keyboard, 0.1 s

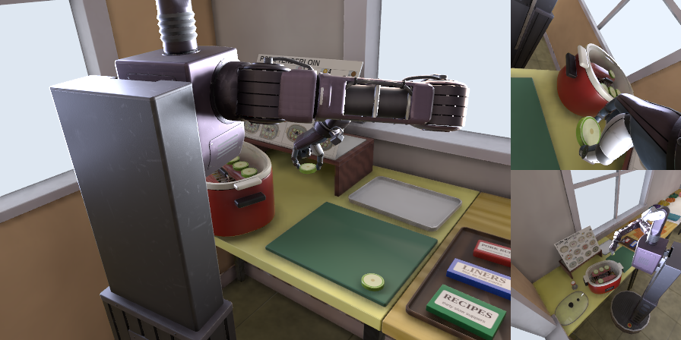R 104 458 973, 7 98 19, -95 0 31, 26, tips 13 12 104, 13 65 105, 5 38 53, -9 36 47, -18 35 42. Base. Camera 628, -3 43 90, 100 8 0

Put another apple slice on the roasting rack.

> a19 r10 w6 q1 x15
